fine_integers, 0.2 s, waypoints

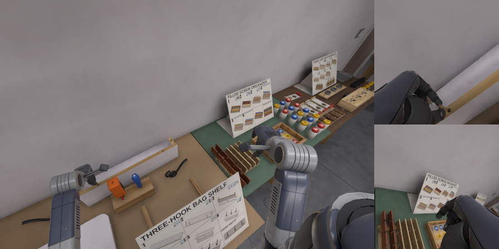R 426 -343 1219, 25 -9 -96, 91 -33 27, 42, tips 15 8 125, 15 86 126, 6 44 74, -10 40 66, -21 39 59. L 509 329 1021, 0 0 -100, -94 -34 0, 0, tips 15 -37 124, 16 -56 126, 6 -43 70, -10 -41 61, -22 -40 55. Base. Camera 113 -16 1706, 69 -14 -71, -20 -98 0
42565,-34290,121868,23861,16719,2294,4160,1491,795,12463,1509,8558,12577,605,4353,7430,-965,4000,6643,-2134,3910,5914,50871,32918,102148,-25699,17989,-20,0,1541,-3662,12431,1633,-5591,12569,598,-4348,6978,-965,-4126,6129,-2165,-4034,5542,0,0,0

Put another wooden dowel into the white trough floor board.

42532,-34305,121870,23793,16844,2318,4147,1424,873,12466,1539,8584,12569,604,4330,7415,-978,3985,6594,-2143,3912,5966,51052,33045,101235,-25705,17969,-62,63,1600,-3958,12340,1679,-5265,12472,596,-4330,7001,-970,-4139,6114,-2133,-3982,5583,9,36,2
